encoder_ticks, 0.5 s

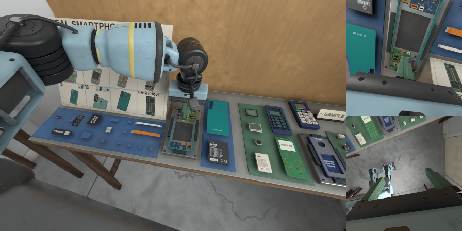R joints 63 131 -5 124 136 -93 22, 286 -408 286, 0 0 -100, 0 -100 0, 110. L joints 130 20 -103 87 -82 80 72, 547 70 30, -1 -1 -100, -11 99 -1, 0. Torso joints 323. Base. Head 16 50. Camera 215 21 416, 62 18 -77, 28 -96 0
2761,3540,1996,3457,3599,989,2300,110,3524,2274,882,3041,1115,2960,2870,0,323,0,0,2048,2230,2617

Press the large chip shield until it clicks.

2758,3540,1997,3456,3598,989,2300,110,3514,2272,879,3038,1110,2952,2868,0,323,0,0,2048,2230,2617
